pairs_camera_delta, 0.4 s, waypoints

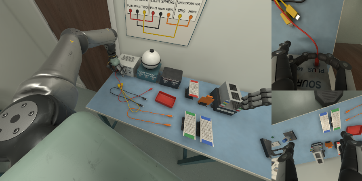R 460 73 334, 0 63 78, -84 -43 34, 126, tips 0 -75 145, 23 74 147, 0 74 147, -23 74 147. L -169 -159 872, 5 67 74, -92 -26 29, 0, tips 0 11 130, 23 -78 145, 0 -7 132, -23 -78 145. Base. Head 33 51. Camera 1476, 0 -63 -78

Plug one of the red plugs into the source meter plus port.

R: position x=+0 y=-1 z=+1 rotation rx=-0.1 ry=+0.0 rz=+0.0 | L: position x=+4 y=-4 z=+1 rotation rx=+0.4 ry=+0.3 rz=+0.0 grip=-1 thumb thumb_x=+0 thumb_y=-4 thumb_z=-3 index index_x=+0 index_y=+0 index_z=+0 middle middle_x=+0 middle_y=+7 middle_z=-4 ring ring_x=+0 ring_y=+0 ring_z=+0
